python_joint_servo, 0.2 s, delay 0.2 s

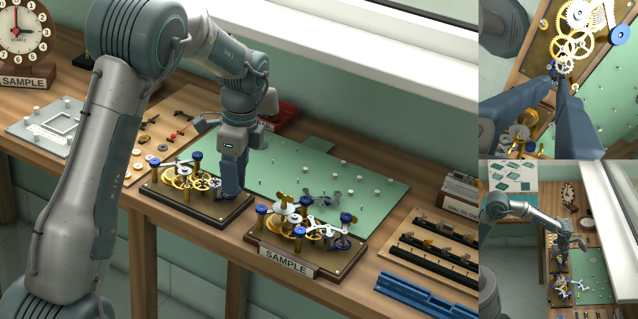R joints 9 26 101 0 53 81, 564 -80 36, 0 0 -100, 100 1 0, 14. Torso joints 25. Base. Camera -617 -439 934, 79 24 -56, 32 -95 5
arm.servo_j([0.151, 0.457, 1.765, 0.004, 0.917, 1.410])
arm.gripper.move(0.014)
torso.move(0.025)
base.move(0.000, 0.000, 0.000)

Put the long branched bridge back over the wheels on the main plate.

arm.servo_j([0.159, 0.430, 1.731, 0.003, 0.969, 1.333])
